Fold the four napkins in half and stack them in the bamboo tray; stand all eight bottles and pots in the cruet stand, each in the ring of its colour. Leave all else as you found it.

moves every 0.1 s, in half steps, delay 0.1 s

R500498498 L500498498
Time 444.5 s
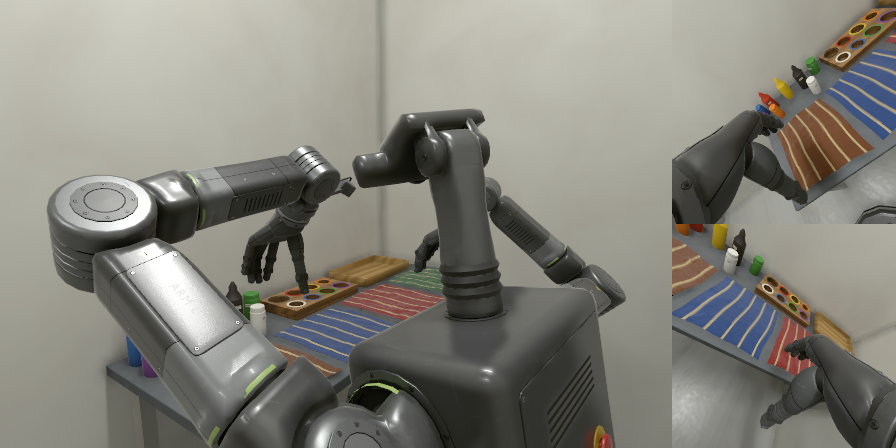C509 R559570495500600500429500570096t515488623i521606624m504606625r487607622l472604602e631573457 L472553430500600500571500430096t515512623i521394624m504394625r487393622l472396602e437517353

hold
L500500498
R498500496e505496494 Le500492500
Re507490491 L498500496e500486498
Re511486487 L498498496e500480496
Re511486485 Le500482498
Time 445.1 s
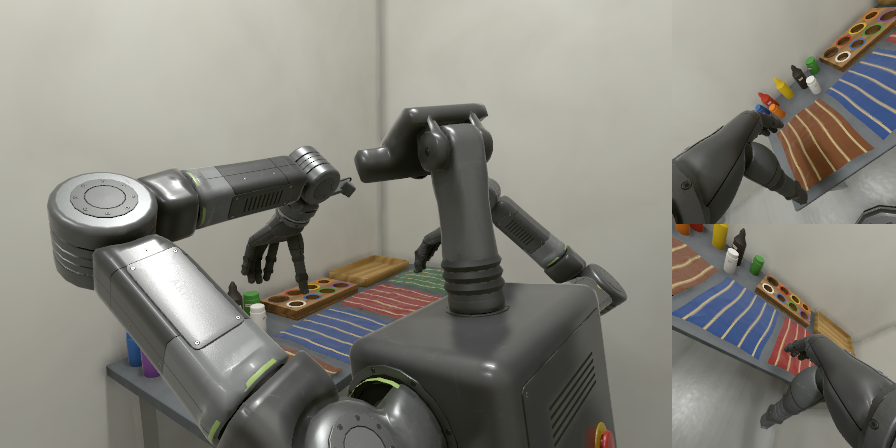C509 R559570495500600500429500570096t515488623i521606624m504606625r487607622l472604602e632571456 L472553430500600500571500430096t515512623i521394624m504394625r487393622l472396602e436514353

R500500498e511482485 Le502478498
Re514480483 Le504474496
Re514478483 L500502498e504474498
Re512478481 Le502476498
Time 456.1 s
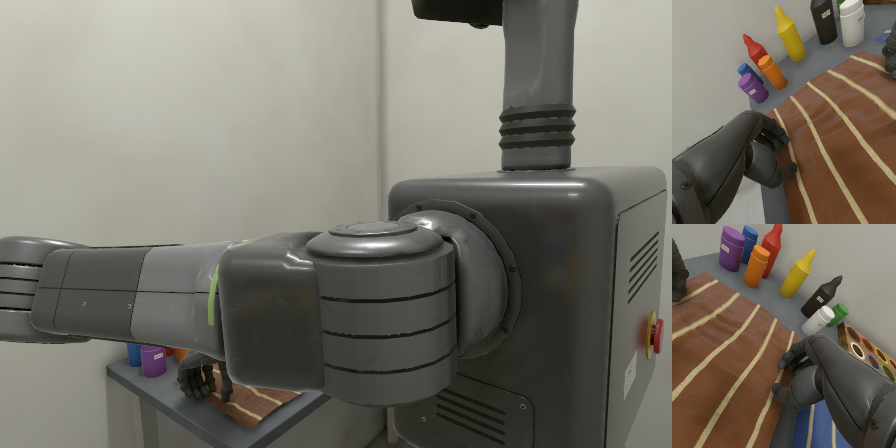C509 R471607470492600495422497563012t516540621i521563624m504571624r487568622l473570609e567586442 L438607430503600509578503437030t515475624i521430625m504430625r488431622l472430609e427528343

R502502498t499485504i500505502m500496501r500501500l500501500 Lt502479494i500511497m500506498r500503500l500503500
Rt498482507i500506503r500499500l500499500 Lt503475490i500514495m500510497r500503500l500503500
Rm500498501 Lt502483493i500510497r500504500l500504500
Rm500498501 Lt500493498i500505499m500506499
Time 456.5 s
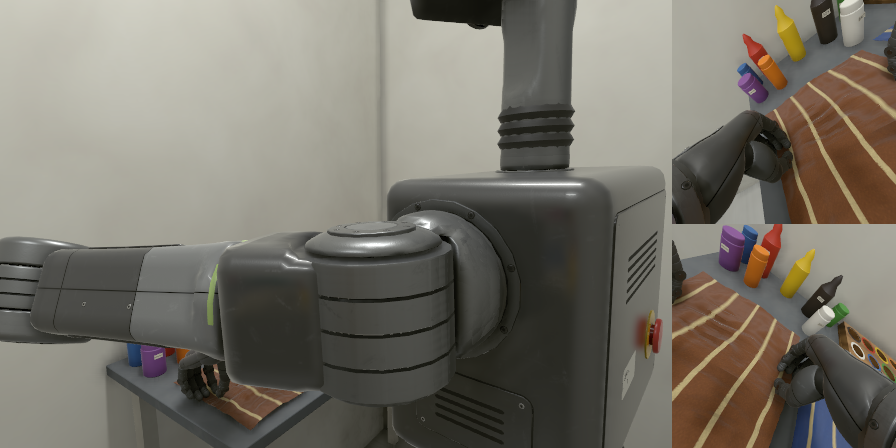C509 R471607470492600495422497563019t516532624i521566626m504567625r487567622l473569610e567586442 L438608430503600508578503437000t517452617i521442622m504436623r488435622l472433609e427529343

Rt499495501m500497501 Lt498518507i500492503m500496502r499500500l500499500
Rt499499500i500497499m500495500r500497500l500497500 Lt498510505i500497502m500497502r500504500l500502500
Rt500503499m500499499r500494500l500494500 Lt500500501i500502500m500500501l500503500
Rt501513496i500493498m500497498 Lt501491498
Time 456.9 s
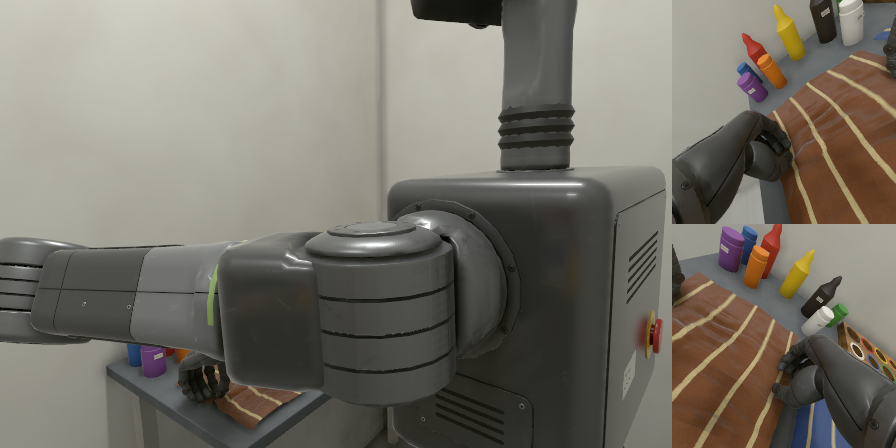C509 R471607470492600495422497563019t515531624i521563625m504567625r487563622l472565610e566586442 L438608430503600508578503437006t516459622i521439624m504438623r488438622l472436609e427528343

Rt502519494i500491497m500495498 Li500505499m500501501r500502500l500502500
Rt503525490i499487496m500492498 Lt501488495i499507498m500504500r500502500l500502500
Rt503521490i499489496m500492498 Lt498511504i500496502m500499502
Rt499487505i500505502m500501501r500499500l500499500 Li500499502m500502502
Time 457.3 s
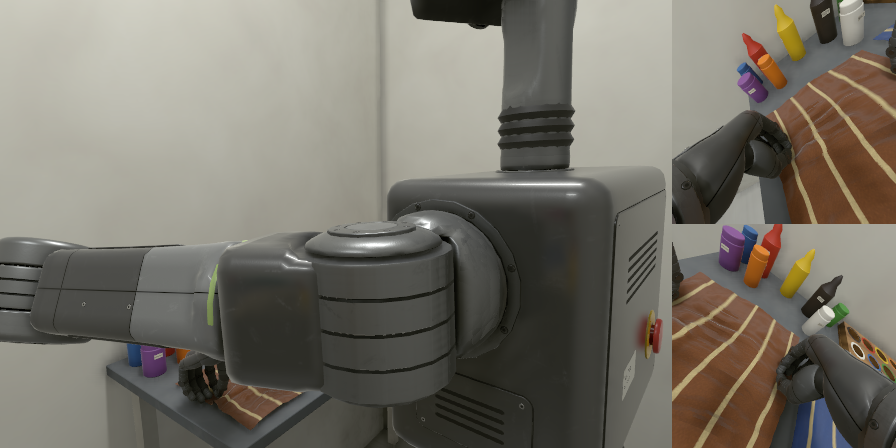C509 R471608470492600495422497563000t516548619i520557623m504562623r487560622l472562610e567586442 L438608430503600508578503437000t516452620i521442624m504440624r488441622l472439609e427528343

Rt499486506i501501502m500499502 Lt500501501i500502500m500500501r500502500l500502500
Lt500505501i500501500m500500501r500500499l501500500
Rm500498502 Lt501498500i500502500m500501500r500503500l501503500
Rt500505499i500497499m500501500r500497500l500496500 Lt500506502i500499501m500502501r500499500l500499500
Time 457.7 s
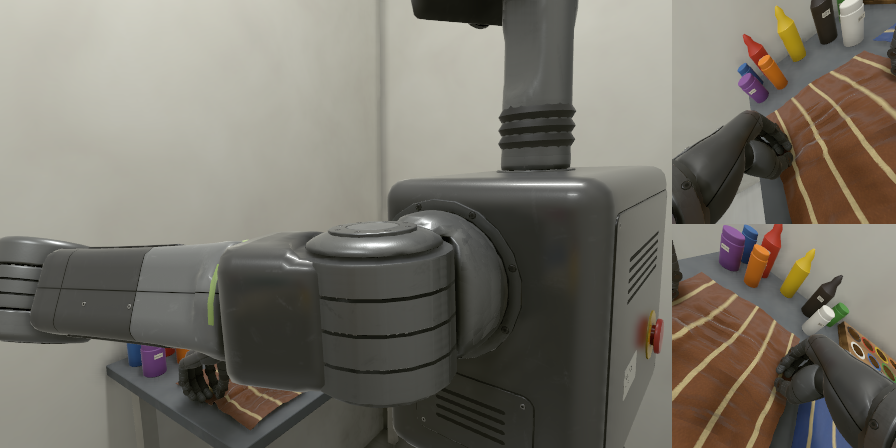C509 R471607470492600495422497563007t515537624i521558625m504560625r487559622l472561609e567586442 L438607430503600509578503437005t515461623i521442625m504440625r488442621l473440609e427528343

Rt501516495i499492497m500498499r500496500
Rt503525489i499487495m500495498 Lt500498501i500504500m500504501r500505500l500505500
Rt504526486i499487494m500493497 Li500506500m500505500r500505500
Rt504522488i499486494l500499500 Lt500495500i500506500m500500499r500505500l500506500
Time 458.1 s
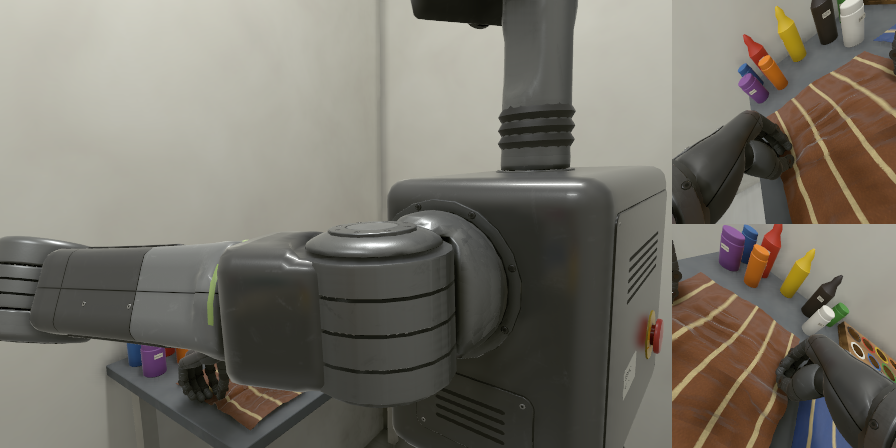C509 R471608470492600495422497563000t515548621i521555624m504558624r487555622l472557609e567586442 L438607430503600509578503437004t515462625i521444626m504442626r488445622l472443610e427528343

Rr500499500 Lt500494500i500506500m500499500r500505500l500506500
Rm500496499 Lt500494500i500506499r500505500l500505500
Ri499485494l500499500 Li500506498r500505500
Rt505519490r500499500 Lt500493497m500503499r500501500l501500499
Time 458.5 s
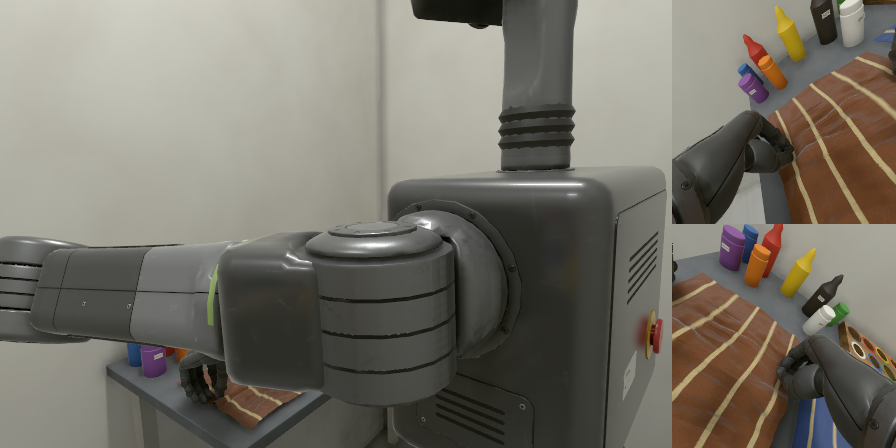C509 R471608470492600495422497563000t514550620i520556625m504556623r487554622l472556610e567586442 L438607430503600509578503437000t515457626i521448626m504440626r488451622l472450610e427528343

Ri500484493m501496498 Lt502478491i498514494m500508497r500502500l500501500
Rt501491505i502500501m500502503r500498500l500497500 Lt504466484i497520491m501511496
Rt501494505i501497501m500499502r500495500l500494500 Lt505464482i497522490m501510496l500501500
Rr500495500
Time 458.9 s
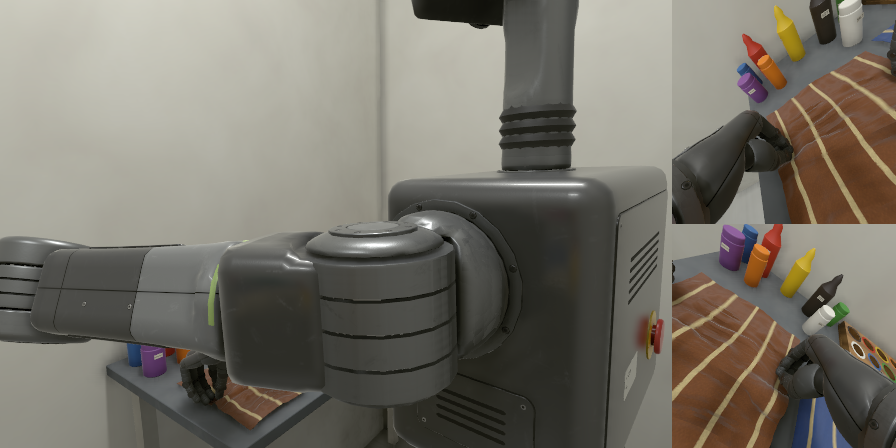C509 R471607470492600495422497563000t514545624i521556626m504555624r487552622l472553610e567586442 L438608429503600508578503437000t513451623i522449626m504446624r488453622l472451609e427528343

Rt501502501i500494500m500497501r500495500l501496500 Lt506470484
Ri500493499m500496501 Lt506470484i496521490m500508497
Ri500492498
Rt501507498i499493498m500499500
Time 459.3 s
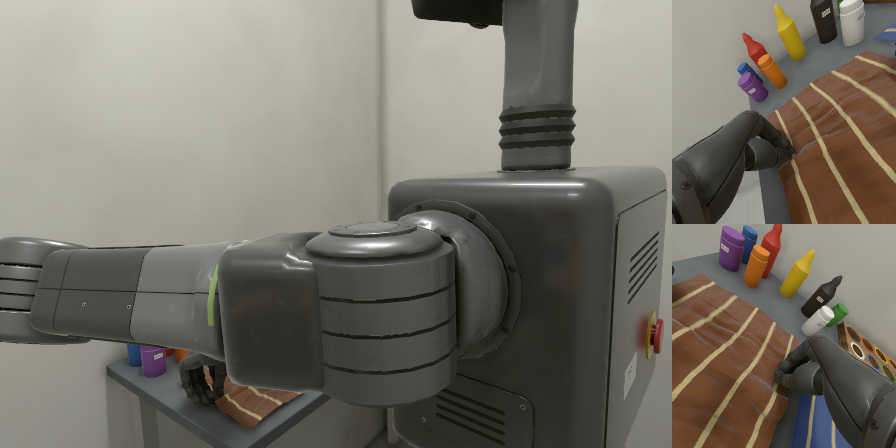C509 R471607470492600495422497563000t514544625i522552626m504553626r487547622l473549610e566586442 L438608430503600508578503437000t512450623i522451625m504446624r488453622l472451609e427528343

Rt503521492i498488495m500496497
Rt505533485i497482492m501493496
Rt506536481i497478490m501491495
Ri497479490m501491496
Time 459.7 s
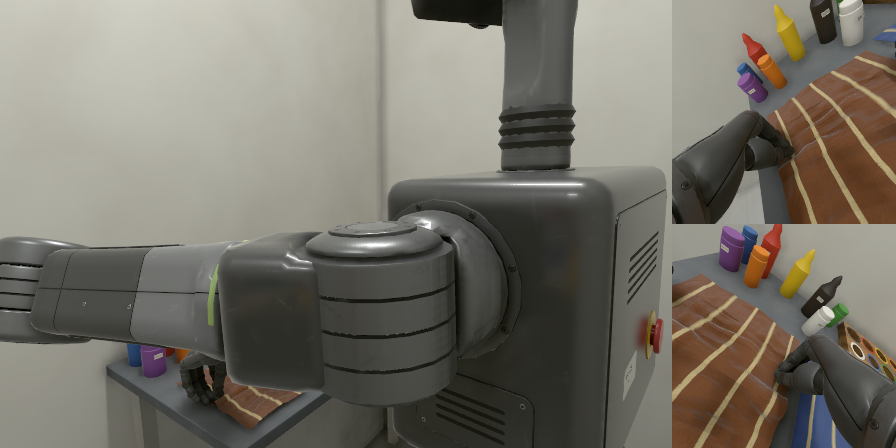C509 R471607470492600495422497563000t514551623i523550626m504554625r487547622l473549610e566586442 L438608430503600508578503437000t512450623i521451625m503446624r488453622l472451609e427528343

Rt506531483
hold
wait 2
R502494498 L500492498
R502486498 L500484498
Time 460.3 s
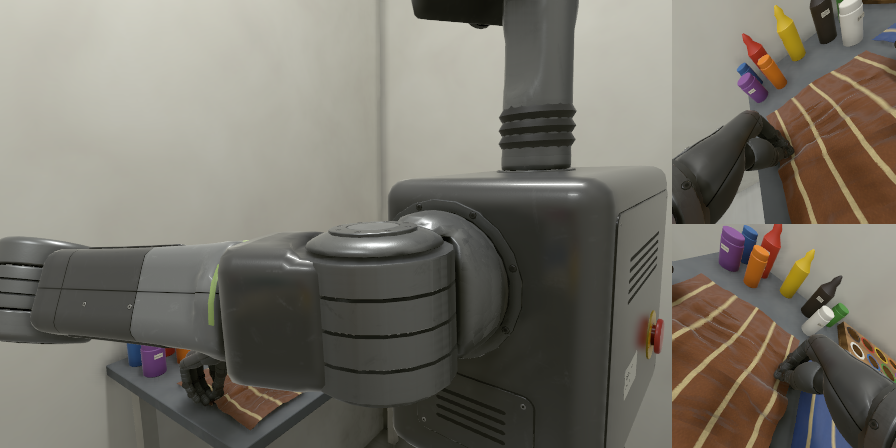C509 R471607470492600495422497563000t513552623i522549625m504554625r487547622l473549610e566586442 L438608430503600508578503437000t512450623i521451625m503446624r488453622l472451609e427528343

hold
Rt507529484
hold
hold
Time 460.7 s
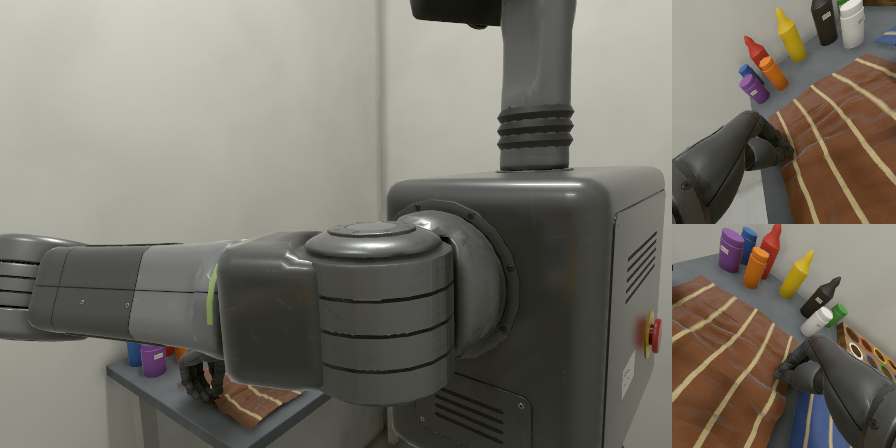C509 R471606470493600495422497563000t513552623i521549625m504555626r487547622l473549610e566586442 L438606430503600508578503437000t512450623i521451625m503446625r488453622l472451609e427527342

Rt502493502i500501500m500498500r500504500l500503500 Lt503507501i500499500m501499501r500496500l500496500
Rt502491501m499499500l500504500 Lt502508501m500499501
Rt501492500i501501500m499499500 Li501499500m500499501
Rt502503497i500496499m500498499 Lt502499498i500502499m499500500
Rt502500499i501499500m500499500 Lm500501500
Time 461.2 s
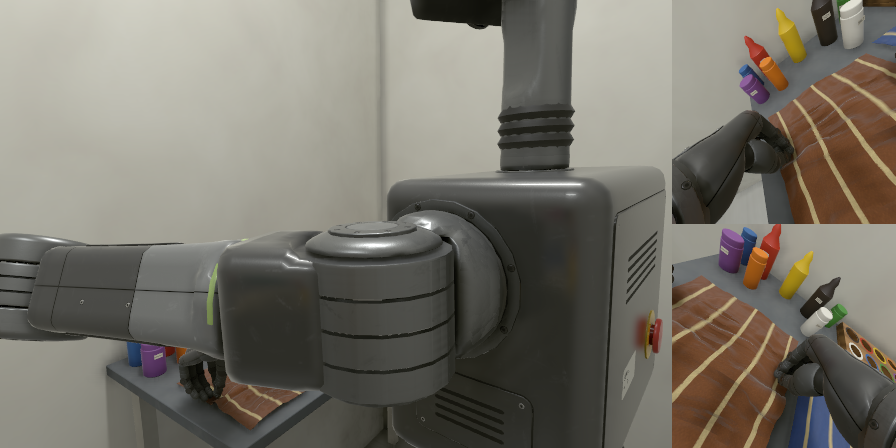C509 R471606470492600495422497563000t512546623i522550625m503554626r487551622l473553610e566586442 L438606430503600508578503437000t512456624i522449626m503445626r488450622l472447609e427527342

R505488494502500500500t502498500i501501501m500501500r500502500l500502500 L506488497500500502500t502500499i500499500m500500499r500498500l500498500
R507474491504500500500t501495501i501504501m500500499 L512474497500500504500t502503501i501498501m501500500r500497500l500497500
R507474491t501488501i500510501m500505500r500508500l499508500 L512472497t502511501i502491501m500495500r500490500l500491500
Rt501483501i500515501m500511500r500513500l500511500 Lt501517501i500486500m500489500r500484501l501491500
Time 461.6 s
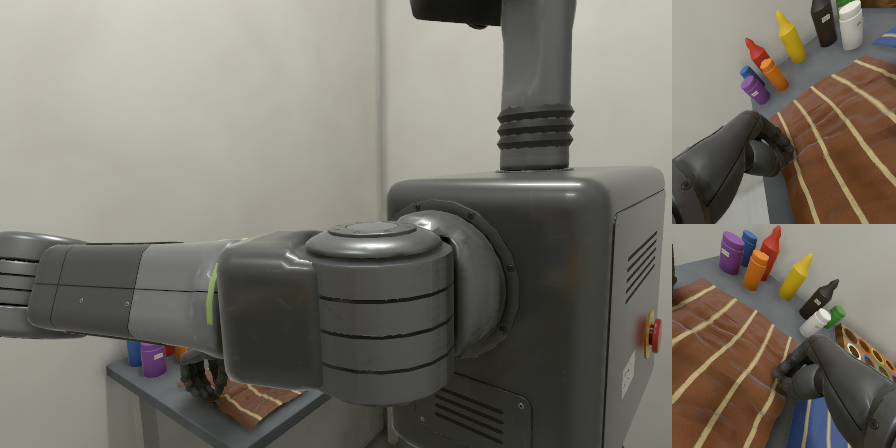C509 R472603469492600496422496563000t512543623i523551626m503555625r487553622l473555610e566585442 L439603429502600508578504437000t513457623i523447626m504445625r488447622l472445609e427526342

Rt501481501i501519501m501512500r500517500l500513500 Lt500519501i499484501m500488500r500482500l500485500
Rt501481501i500519500m501516500r500517500l499517500 Lt500519501i499485500m500487500r500483499l500485501
Rt501483500i499518499m500517500l500515500 Lt501516500i499484499m500486500r500489499l500485501
Rt501489500r500511500l501513499 Lt501510500i499489499m500488500r500491500l500487500
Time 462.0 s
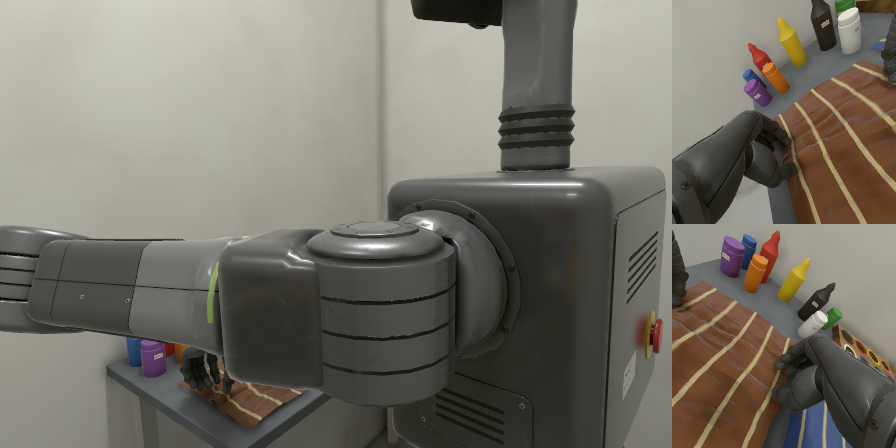C509 R472602469492600497422496563041t514518624i523575627m504574626r487574622l472576610e566585443 L440602429502600508578504437040t514482624i522427626m504427625r488424621l472425610e427526342

Rm500506500l501507499 Li499493499
Rt501499501i499501499 Lr500497500
Ri499500499
Rl500501500
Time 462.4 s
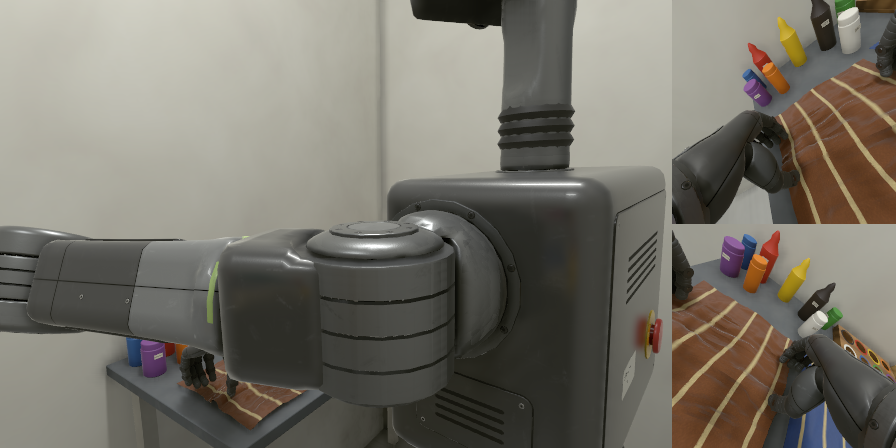C509 R472602469492600497422496563052t515513625i521580625m504580626r487581622l472583609e566585443 L440602429502600508578504437052t515487624i521420625m504420625r487419622l472417610e427526342

Rt500494500i500506500m500506500r500506500l500506500 Lt500506500i500494500m500494500r500494500l500494500
Rt500489500i500512500m500512500r500512500l501507500 Lt500511500i500489500m500488500r500488500l501493499
Rt500487500i500513500m500513500r500513500l501508499 Lt500513500i500487500m500486500r500487500l500489497
Rl500505498 Lr500491500
Rl499506498
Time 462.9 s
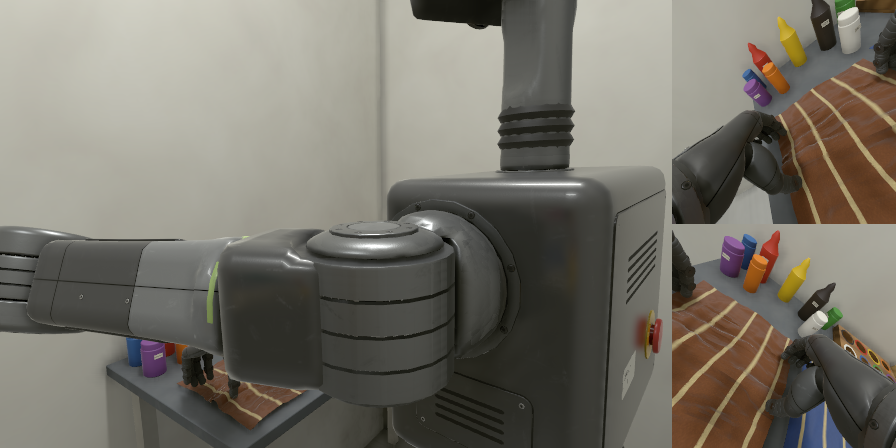C509 R472602469492600496422496563076t515502625i521593626m504593626r487593622l473592608e566585443 L440602429502600508578504437076t515498624i521408625m503407625r487407622l473408608e427526342

hold
R502506498 L502506500
R502514498l500502499 L502516500
R502522498 L502522498
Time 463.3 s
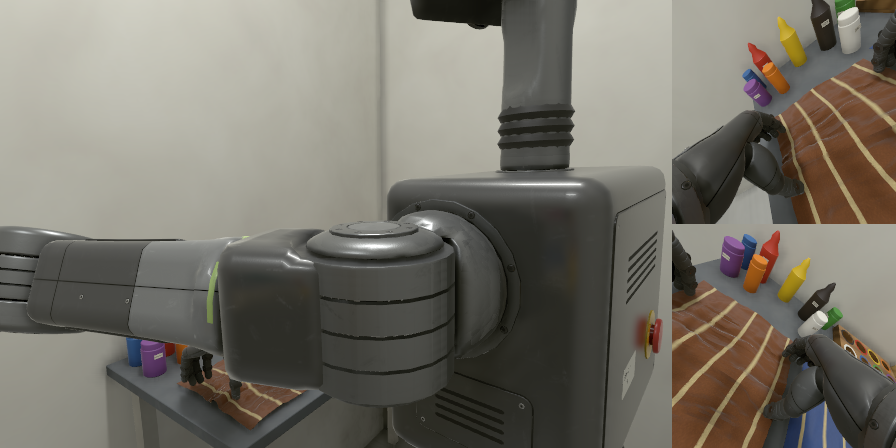C509 R472604469492600496422496563080t515499625i521594625m504594626r487595622l472595607e567586442 L440604429502600508578504437081t515501624i521406625m503405625r487405622l472405607e427527343

R500520498 L500520498
R500516498 L500514498
R500510498 L500510498
L502506498
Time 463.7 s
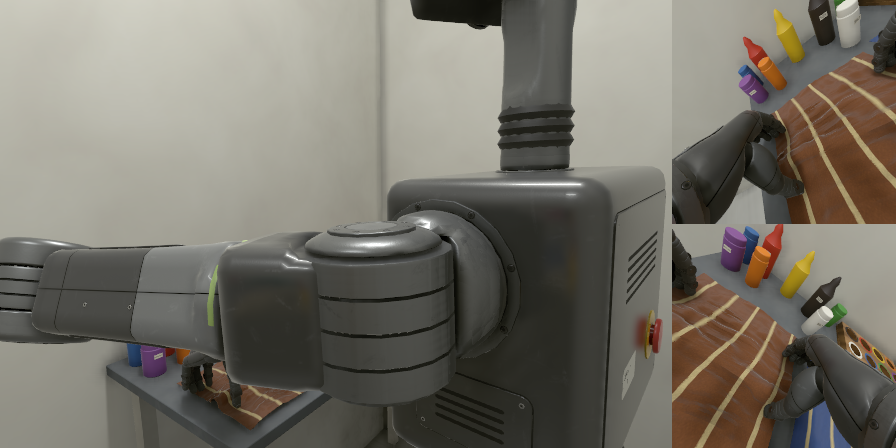C509 R472607469492600497422496563081t515499625i521594625m504594626r487595622l473594607e568587441 L440607429502600508578504437081t515501624i521406625m503405625r487405622l472405607e427529343

hold
hold
R500504498500500496500 L500504500496500500500t501500500
R500506498
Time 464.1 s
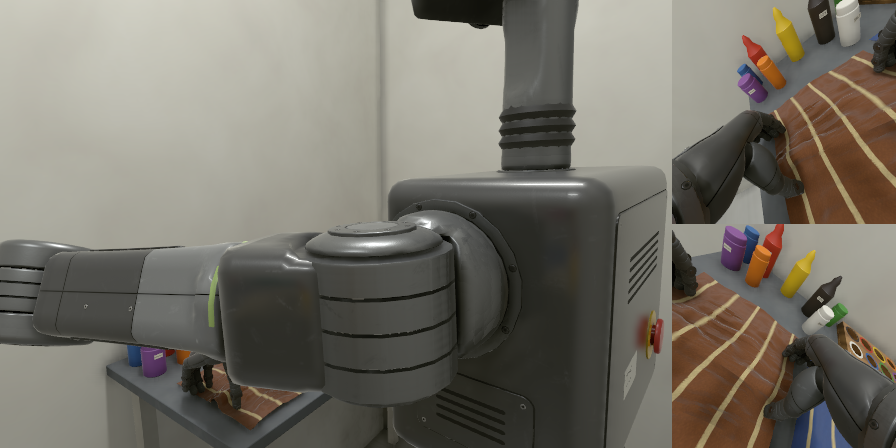C509 R472607469493600496422497563080t515499625i521594625m504594626r487595622l473594607e567586441 L440607429502600508578503437081t514501624i521406625m503405625r487405622l472405607e428529343

R500506498500500496500 L502504498496500500500
Rt500500499 Lm501500500
R502504498m500501500
Rt500502500i500497500m500497500r500498500l500499501 Lt501497500i500503500m501503500r500502500l500503501
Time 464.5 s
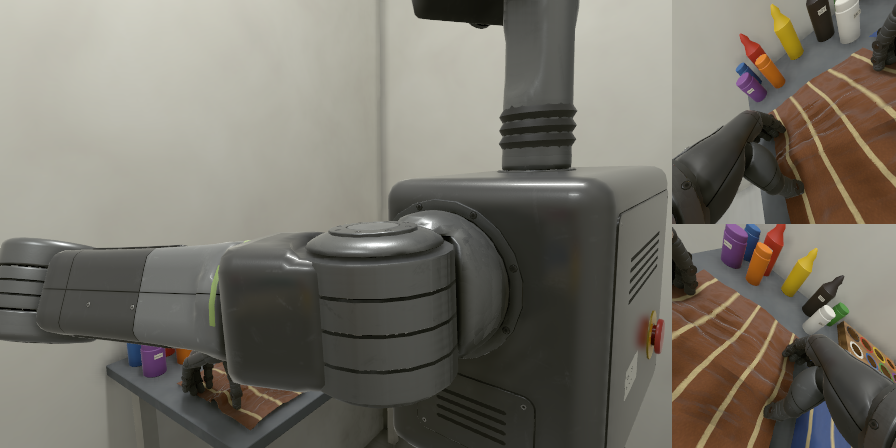C509 R472607469495600497422498563081t515498624i521594625m504594625r487595622l473594607e566586441 L440607429502600506578502437081t515501624i521406625m504405625r487405622l472405607e428529344

Rt500507501m500498500r500494500l500496501 Lt501494501r500506500l500505502
Rt501521501i499490501m500494500r500493500 Lt501481501i500509501m500506501r500506500
Rt501532499i499486501m500491500 Lt502469499i499514501m500509500r500505500
Rt501529499l500499501
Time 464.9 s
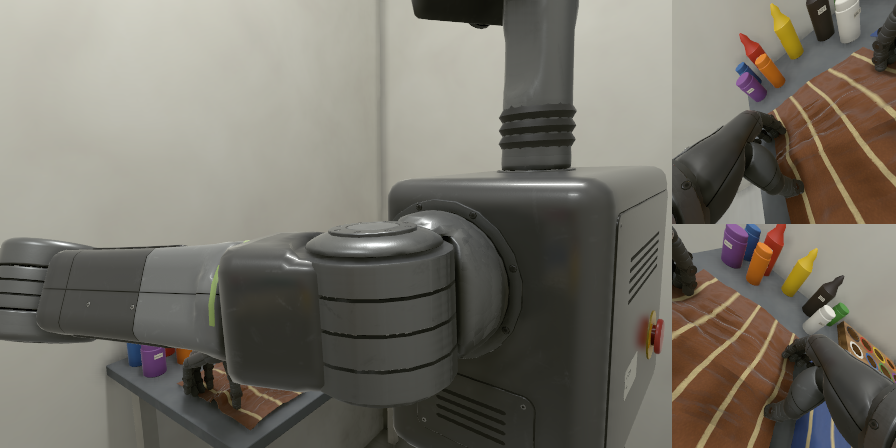C509 R472607469495600496422498563064t515508625i521584626m504589625r487588622l473590608e566586441 L440607429503600505578501437066t515493625i521415626m504409625r487411622l472410609e428529344

Rt501527496i500489499m500492500r500495500l500496501 Lt502472496i500511499m500509499r500504500l500503500
Rt500490499i501505499m500499500r500497500l500497501 Lt501477494i500514497m500513499r500509500l500509500
Rt499480500i501508499r500499500l500499500 L496504502t500489497i500510498m500513500r500514500l500513500
Rt499480501m500503501 Lt499517503i500496500m500506501r500506500l500503500
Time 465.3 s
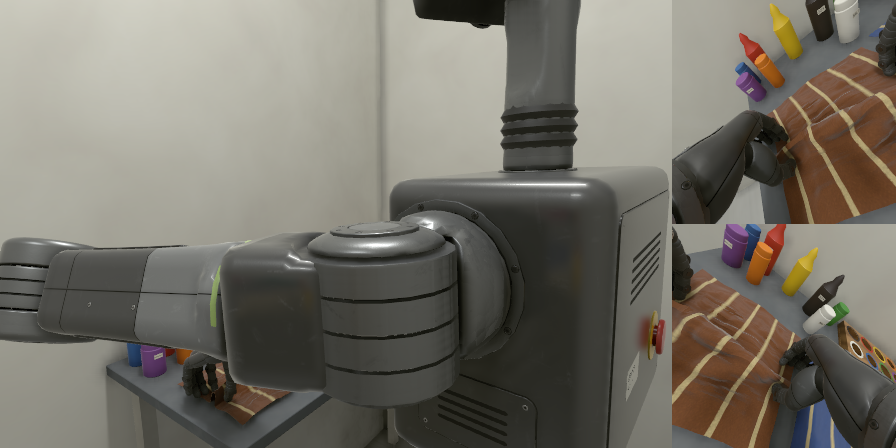C509 R472607469495600497422498563043t516523623i521580626m504582624r487585622l473587610e566586442 L439608430502600506578502437025t516464621i521429624m504418624r487418622l472417609e428529344

Rt499485501m500504501 Lt499527504i501486501m500498501r500496500l500496500
Rt499488500 Lt499525503i500485501m499493501r500491500l501493500
R502498498500500500500t499489500 L500498498500500500500t499517500i500491500m499493500
R500498500 L500498500t499515500i500496500m499493500l500498500
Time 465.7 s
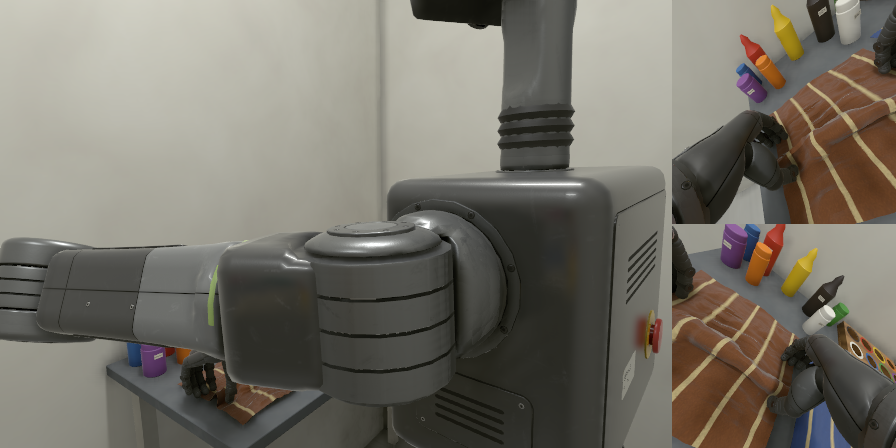C509 R472607469495600497422498563063t515508624i521585625m504585625r487586622l473588609e566586441 L439607430502600506578502437051t515483624i521417625m504417625r487416622l473415609e428529344

Rt500496500 Lt500512500m500496500l500498500
Rt501504500 Lt500507500m501500500
Rt501506500m501502500 Lm501502500l500499500
Rt500506500 Lm500502500
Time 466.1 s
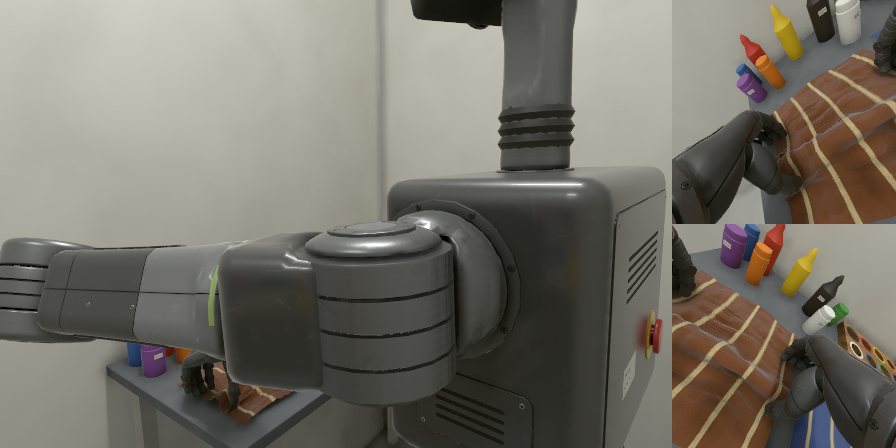C509 R472607469495600497422498563066t515505624i521585625m504586625r487586622l473588609e566586442 L439607430502600506578502437068t515497624i521415625m504413625r487415622l473412609e428529344

Rt500503500 Lt500500499
Lt500499500
Lt500497500
Rm499500500 Lt500496501
Ri500501500m499501500r500501500l500501500 Lt500496500
R500502498 L500502498t500496500m500501500
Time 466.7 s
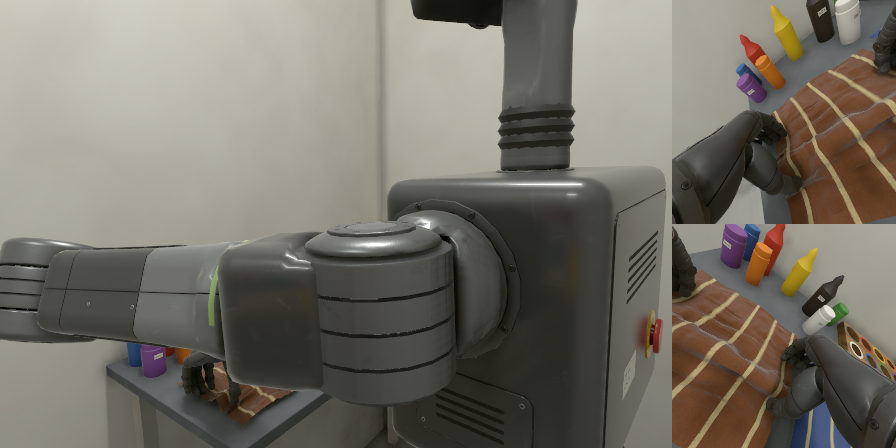C509 R472607469495600497422498563064t515507624i521586625m504587625r487586622l473589609e566586442 L439607430502600506577502437064t515494624i521415625m504414625r487415622l473412609e428529344

R500504498t500501500i500499500r500498500l500498500 L498504500t500496500i500501500m500502500r500501500l500501500
R500504500t500507500i500496500m500498500r500494500l500494500 L498504500t500493500i500504500r500506500l500506500
R498504502t501516499i499491500m500496500 L496504502t501482499i500510499m500505499l500506500
R496504504t502528496i499486499m500492499l500497500 L496504502t502470496i500515499m500508499
R494504503t503536493i499483498m500489499r500497500l500497500 L494504503t503463493i500517498m500511499r500504500l500503500
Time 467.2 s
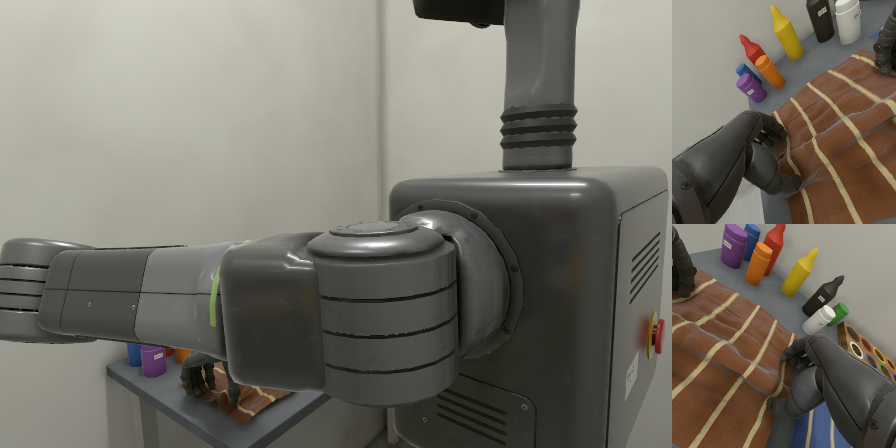C509 R471607469495600497422498563053t515514624i521579625m504585625r487581622l473583609e566586442 L439607430502600506577502437055t515489624i521422625m504417625r487420622l473418609e428529344

R496504504i500485497m500487498r500493500l500493500 L492504503500500500500i500514498m500511499r500507500l500507500
R498502502t500508499i500492499m500488500r500490500l500490500 L496502502t501488496m500508499r500507500
R500502500t499495503i500498501r500490500l500490500 L498500500t499505502i500499500m500503500r500503500l500503500
R498502500t498491503r500493500 L498500500t498518506i500491502m500500501
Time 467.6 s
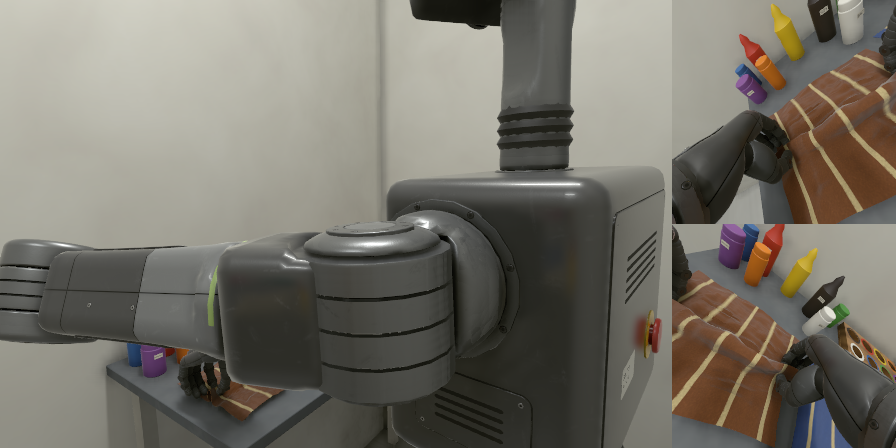C509 R470607471494600497422497563013t517541620i520563623m504574625r487571622l473573609e565586442 L437608431502600506577502437011t518458618i521437623m504427623r487427622l473425609e428529344

R498502500t499489503i500504501m500497500r500499500l500499500 L498500502t498523506i500488503m500498502r500498500l500498500
R498502502t499487503i501507501m500498500r500503500l500503500 L496500502t498515504i500494502m500500502r500500499l500501500
R498502502t499486503i501508501m500500501r500505500l500505500 L496500502t499510502i500498501m500499502r500501500l500501500
R496502502t499493502i501503501m500498501r500501500l500501500 L498502502t499504501i500502500m500501501r500503500l500503500
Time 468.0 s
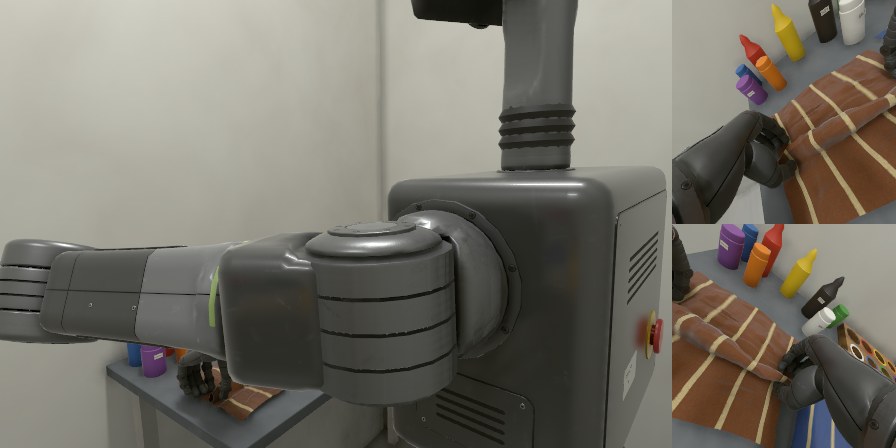C509 R469607471494600497422498563026t516529623i521569625m504572624r487571622l472572609e564585442 L437607432502600506577502437031t516474624i521427626m504429625r487426621l473424609e428529345

R496502502t499494501m500498501 L498502502t499497500i500503499m500499500r500507500l500506500
R498504502t499498501i500497500m500498501r500496500l500497500 L496504502t500490499i500506499m500501500l500506500
R498504502t500504499r500494500l500494500 L496504502t501482496i500509498m500503499
R496504502t501514497i499493498m500498499 L494504501t502472491i500512497m500506498l500502500
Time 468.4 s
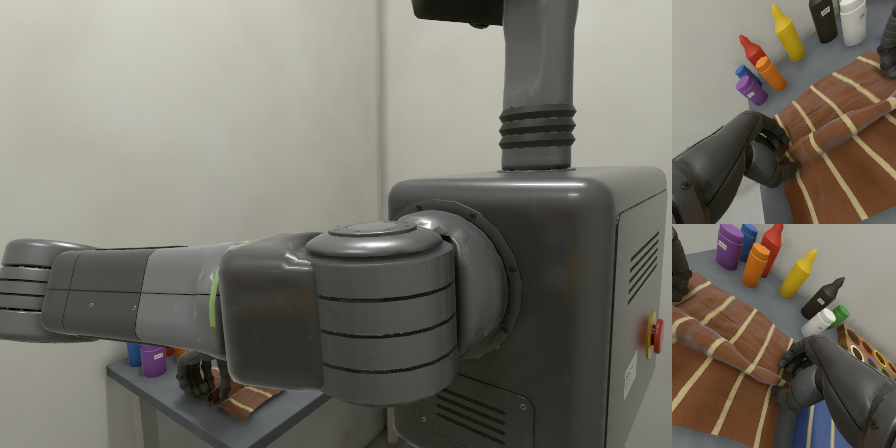C509 R468607472494600497422498563028t516526624i521569625m504568625r487569622l472572609e563585442 L436607432503600506577501437028t515474624i521432625m504430625r487433621l472430609e428529345

R496504504t502525493i499488497m500495498r500496500l500496500 L494502503t503473489i499513496m500508498r500503500l500503500
R496502504t503529489i499485496m500494498l500498500 L496500502t502482492i499511497m500507499r500503500l500504500
R498500502t502521491i500488497m500494499r500498500l500498500 L496498502t501490496m500506500r500504500l500504500
R498500500t501514493i500489496m500494499r500497500l500496500 L498498500t501490496i500512496m500505499r500504500l500503500
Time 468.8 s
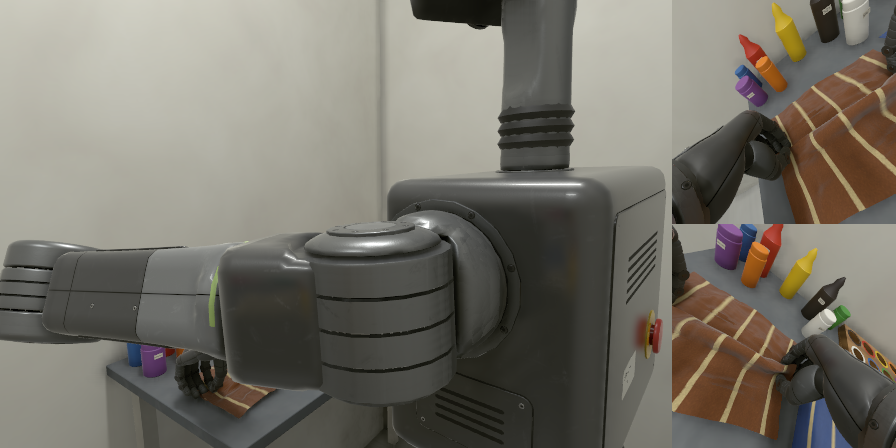C509 R467608473495600497422498563000t517547618i520560624m504563623r487564622l472567609e562584442 L435608433502600506577502437000t517450617i520439623m504438623r487436621l472434609e428529345

R498500502t501512494r500496500l500496500 L496498502i500512496m500504499r500504500l500503500
R496500502t501514493i499487495m500495499r500496500l500496500 L496500504t502488495i500513496m500505499r500504500l500504500
R496500504i499486495r500497500 L496500504
R494500503t501515493m501495499r500498500l500498500 L496500504t502487494i499513496m500505499r500502500l500503500
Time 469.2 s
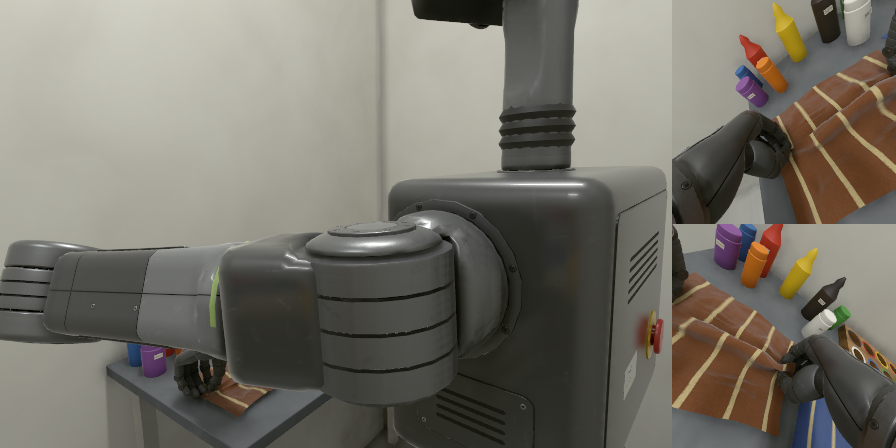C509 R467608473495600497422498563000t517548618i520560624m504559623r487560622l472561609e561584442 L434608434502600506578502437000t517448618i521442624m504443623r487441621l472439609e429530345

R496500504r500498500 Lt502487493i499513495m500504499r500503500l500503500
R496500504i500485495l500498500 L496498504i499514495m500504499
R496500504t502516492m500495498r500498500 L496498504t503487493i499514495r500503500l500502500
R496500504i499484494 L496500504m500504499
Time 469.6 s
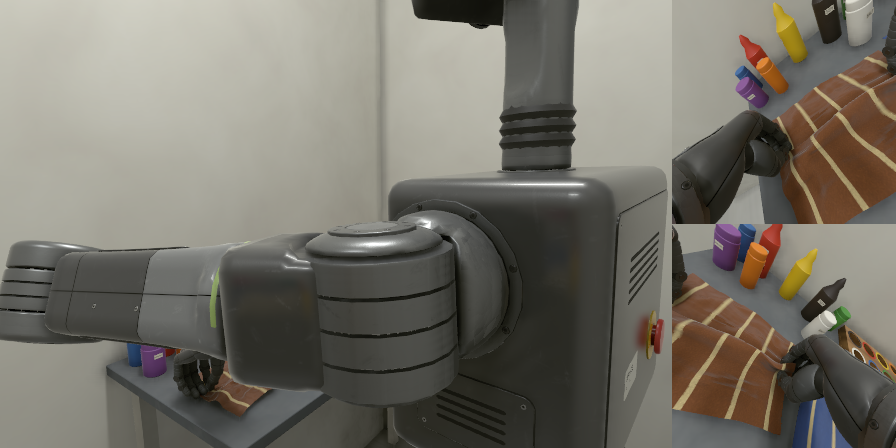C509 R466608474495600497422498563000t517548619i521560624m504559623r487558622l472560609e560584443 L433608434503600506577502437000t515447618i521443624m504445623r487444621l472442609e429530346

Rt501517492i499484494m500494498l501499500 Lt500513507i500499502m500498503r500503500l500504500
Rr500499500 Lt500510506i500501501m500500502r500505500l500506500
Ri499483494l500499500 L500500498t501508505i500502501m500501502r500505500l501506500
Rt501517491m500494498r500498500l500498500 Lt501501502i500504500m500503501r500505500l501506500
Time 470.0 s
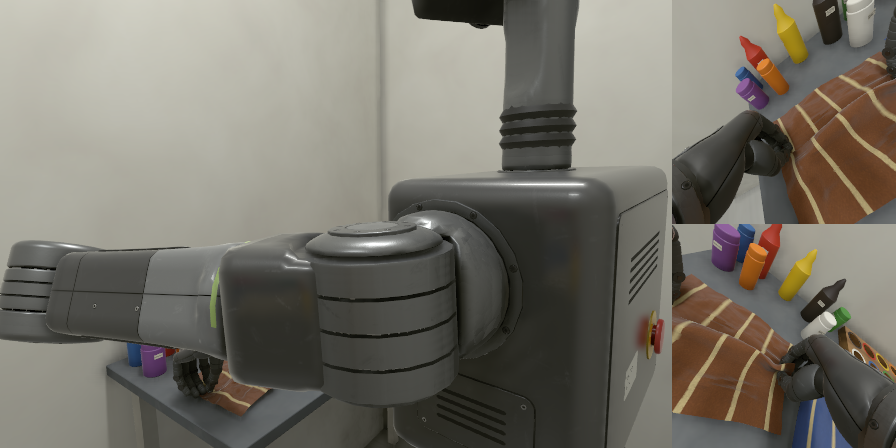C509 R465608474495600497422498563000t518549619i522561625m504558624r487556622l473559609e560583443 L433608435502600506577502437000t514455623i521445625m504446624r487448622l472447610e429530346

Rt501518490i498482493 Li500505500m500503501r500504500
Rm501493497 Lt501498501i500506500m500504501
Ri499481493l500499500 Lt501497500i500507498m500505500
Lm500506500
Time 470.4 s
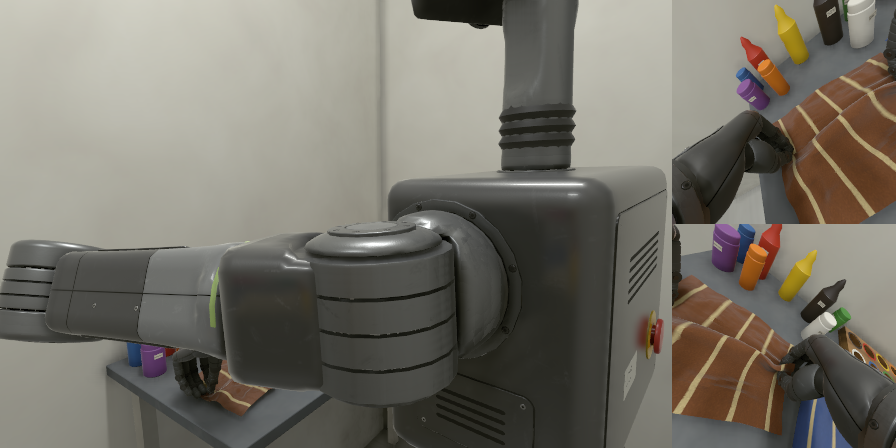C509 R465607474494600496422498563000t517549620i520560625m504557624r487555622l473557609e560583443 L433607435502600506577502437000t514456625i522447626m504448626r487453622l473451610e429529346

Rt502519490 Lt502486495i499510497m501504498
Rr500499500 Lt503476490i498513495m501507496
L506494497t503481493i498509497m501503497r500498500l499498500
L506476499500498502500t502492497i499505498m500501499l499496500e500482502
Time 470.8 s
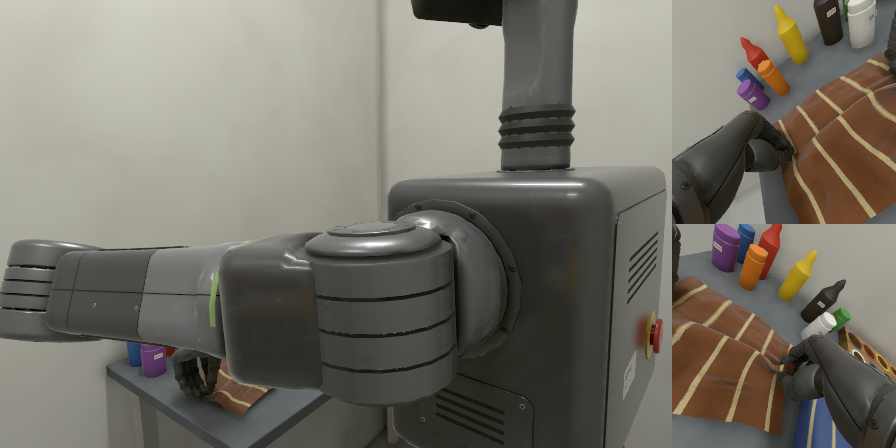C509 R465607474494600497422498563000t517549620i520560626m504557624r487554622l472556609e560583443 L433607435502600506577502437000t514454624i522449626m504450625r487453622l473451610e429529346

L506458501t501506500i500496500m500494500r500493500l500491500e498472500
L508450499t501506500i500498500m500499500r500497500l500495500e496468496
L513458491t501507500i499499498m500494500r500493500l500493500
L515474487t502502500i500497500m499500500r500499500l500499500
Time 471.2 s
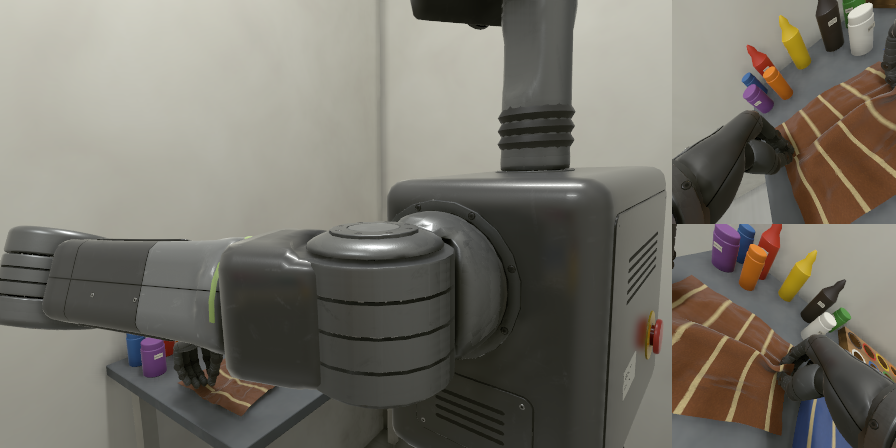C509 R465607474494600497422498563000t517549620i520560626m504557624r487554622l472556609e560584443 L434600435501600506578503437000t513460624i521450626m504447625r487448622l472444610e428524345

L513486489t501504500i500492501m500495500r500494500l500495500
Lt501508500i500487501m500491500r500492500l500492500
L502498498t500514500i500484500m500488500r500490500l500488500
L502500498t500517500i500483500m500488500r500488500l500485500
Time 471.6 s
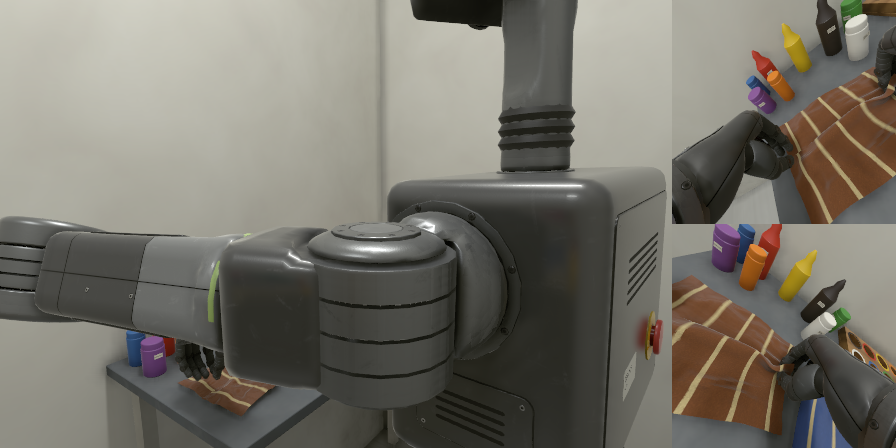C509 R465607474494600497422498563000t517549620i520560626m504557624r487554622l472556609e560584443 L436598433501600506578503437017t515469624i521437626m504437625r487438621l472435610e428523344

Lt500515500i500485500m500486500r500485500l500488500
Lm500489500r500487500l501490499
hold
Lm500497500
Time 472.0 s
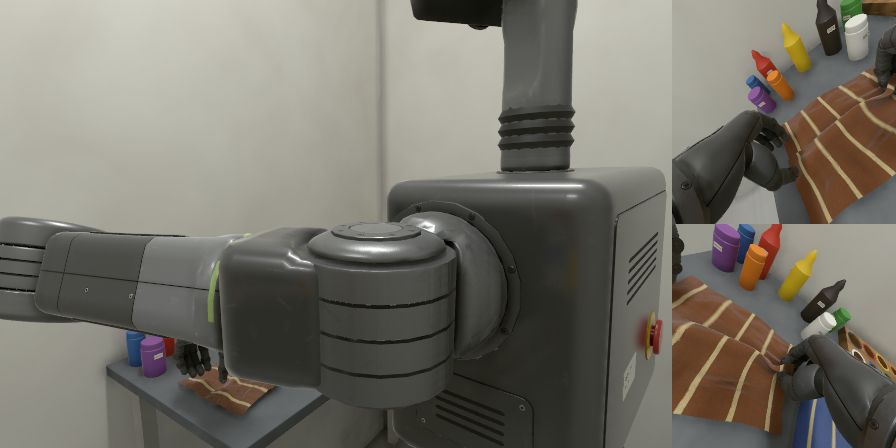C509 R465607474494600497422498563000t517549620i520560626m504557624r487554622l472556609e560584443 L436598433501600506578503437045t515483624i521423626m504424625r487424622l472422609e428524344

Ll500499500
hold
Lt500506500i500495500m500494500r500494500l500497500
Lt500509500i500491500m500491500r500490500l500493501
Lm500492500
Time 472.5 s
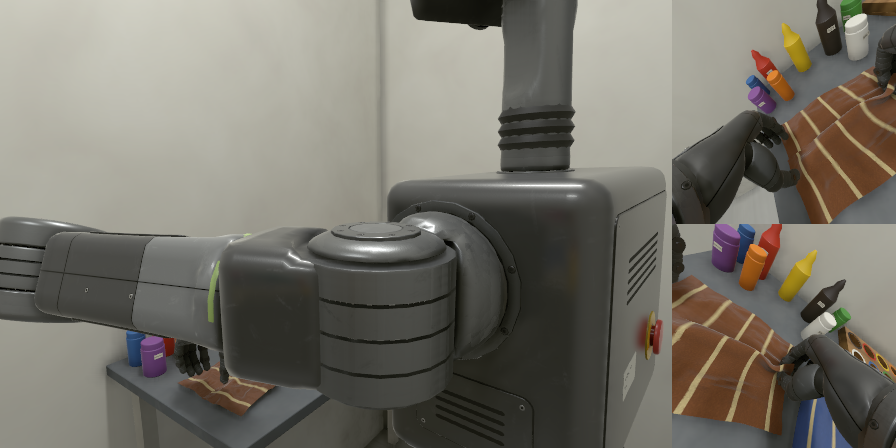C509 R465607474494600497422498563000t517549620i520560626m504557624r487554622l472556609e560584443 L436598433501600506578503437060t515490625i521416626m504416625r487415622l472414610e428524344

hold
Lr500499500l500498499
hold
L502508500
